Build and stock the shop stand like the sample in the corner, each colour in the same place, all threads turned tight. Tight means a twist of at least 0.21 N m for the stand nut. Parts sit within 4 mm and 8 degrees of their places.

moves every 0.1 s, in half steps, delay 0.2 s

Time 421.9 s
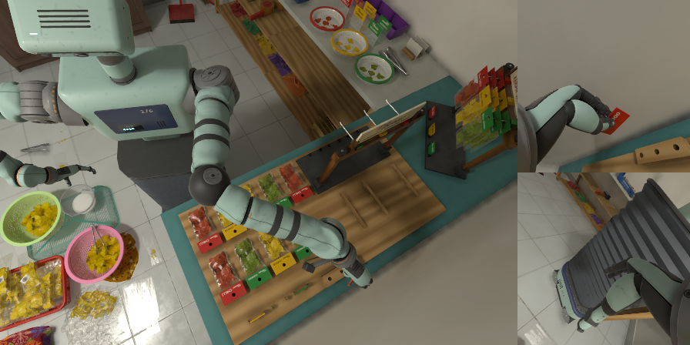C566 R326751351500600499576501565080t513490603i518589604m503590605e285642351 L578678259532595496425527561000t513468604i518456605m504456605e481630302

L570434551493482480500e528490504
L569434553491484479500
L568434554492486477500
L565436555494486478500
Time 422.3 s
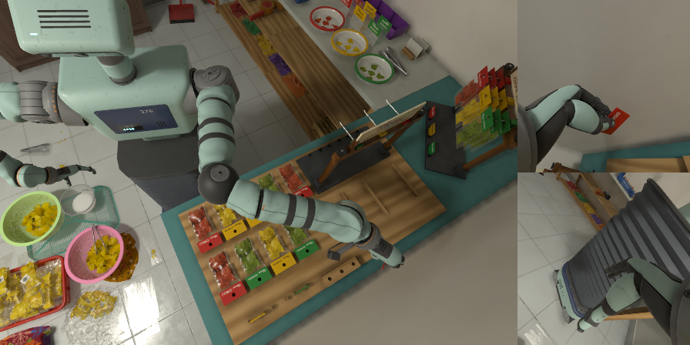C566 R326751351500600499576501565080t513490603i518589604m503590605e285642351 L596662272548588496423544547000t513468604i518456605m504456605e487628303

L564436557494486478500
L563436559492486477500
L563436559492486477500
L564438561495488476500
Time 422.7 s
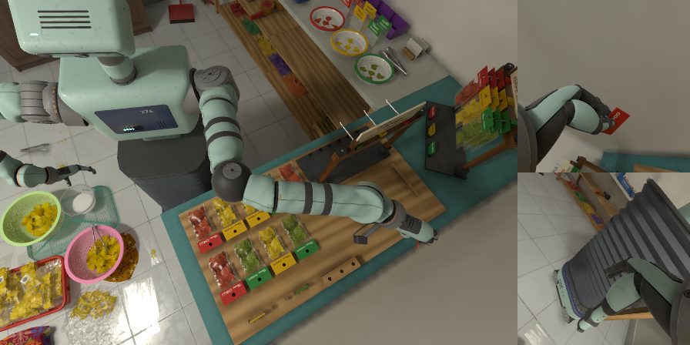C566 R326751351500600499576501565080t513490603i518589604m503590605e285641351 L609649282560580498427556538000t513468604i518456605m504456605e495629304

L563438563495490476500
L562438562495492476500t501493498
L561438564496492475500
L561438566496492475500
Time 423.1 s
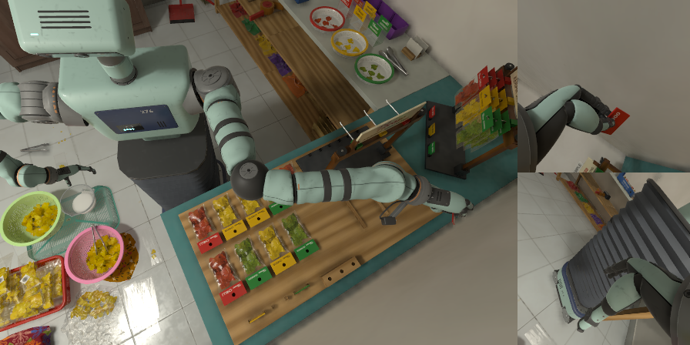C566 R326751351500600499576501565080t513490603i518589604m503590605e285642351 L623635296573568500434570529000t513468604i518456605m504456605e506633307

L561440566496494475500
L559442570496496475500
L558444572498498476500
L557446573500500475500e572526559
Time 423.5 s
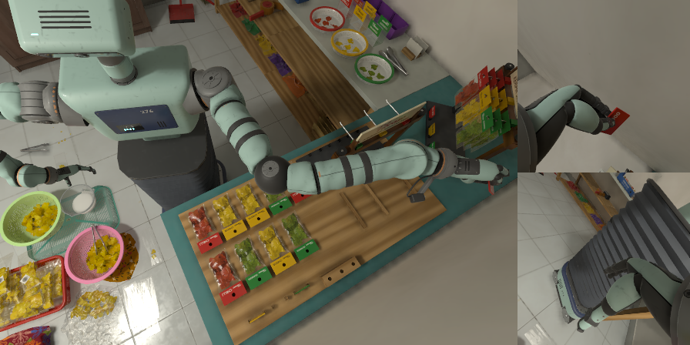C566 R326751351500600499576501565080t513490603i518589604m503590605e285642351 L637621310584554503447581524000t513468604i518456605m504456605e521639315

L555446577502502476500e573526571
L553448582500502479500e574522581
L552454587502504480500e572516593
L549460589504506484500
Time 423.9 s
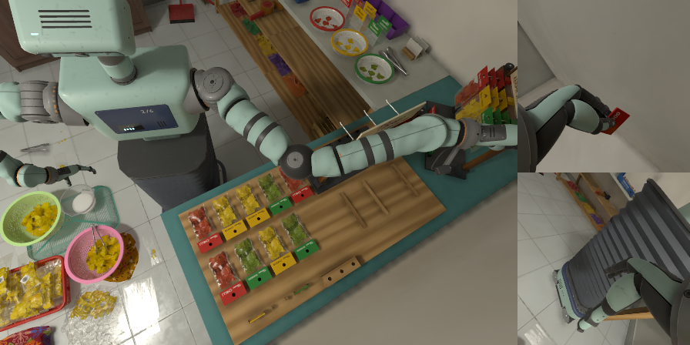C566 R327751351500600499576501565080t513490603i518589604m503590605e285642351 L650609326592539503462589524000t513468604i518456605m504456605e537643330

L546464594507508488500
L540478600508512493500
L534492604510512499500
L524510605513514505500
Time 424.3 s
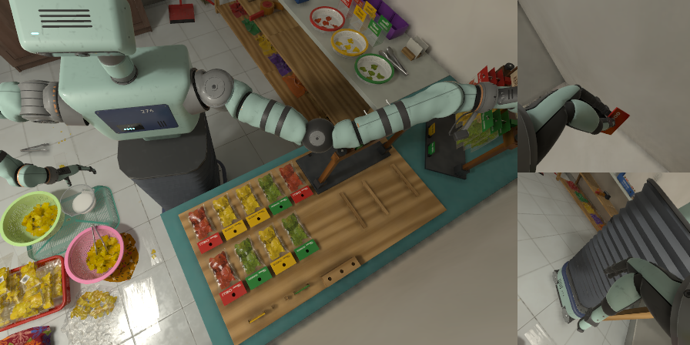C566 R327751351500600499576501565080t513490603i518589604m503590605e285642351 L661601346596529500472591530000t513468604i518456605m504456605e550643354

L512526601515516511500e513484587
L502542595515516515500e507486566
L493558586515516518500
L487568576516516520500
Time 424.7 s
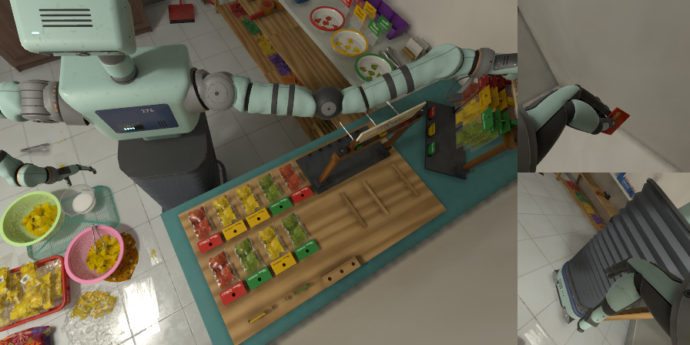C566 R327751351500600499576501565080t513490603i518589604m503590605e285642351 L665608370593536492471585544000t513468604i518456605m504456605e554640374

L483576566514514524500
L479580562513512526500
L474584554515510527500
L471586548514510528500
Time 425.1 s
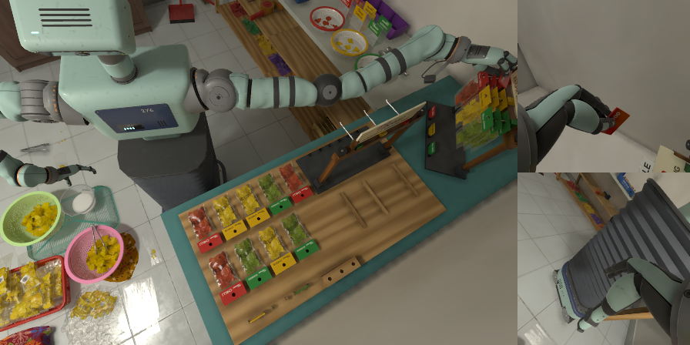C566 R327751351500600499576501565080t513490603i518589604m503590605e285642351 L662623384586549486466576555000t513468604i518456605m504456605e554643383

L469590542514508528500
L467590539514508528500
L464590535511508529500
L462590531510508531500
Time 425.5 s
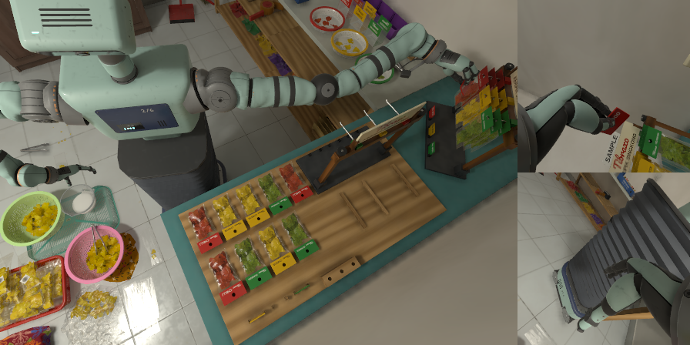C566 R327751351500600499576501565080t513490603i518589604m503590605e285642351 L655646395572568486456560567000t513468604i518456605m504456605e553650388

L459590525511508529500
L456590521511508529500e497530498
L454590518510510531500e496526500
L451588514508510530500e495528497
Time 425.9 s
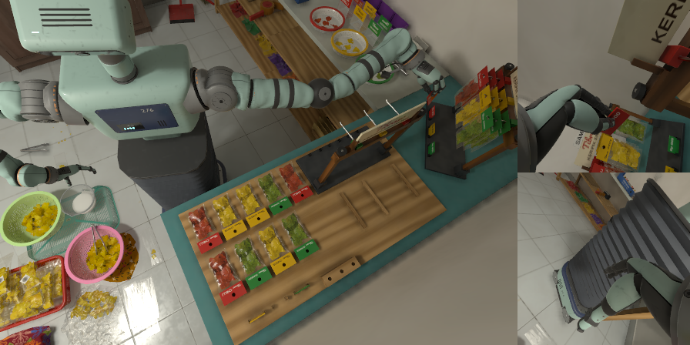C566 R327751351500600499576501565080t513490603i518589604m503590605e285642351 L647665401557581487450547573000t513468604i518456605m504456605e552657389

L448588510508508530500e493538496
L448588507509508528500e490544497
L446588506509508528500e488550505
L444586505508510530500
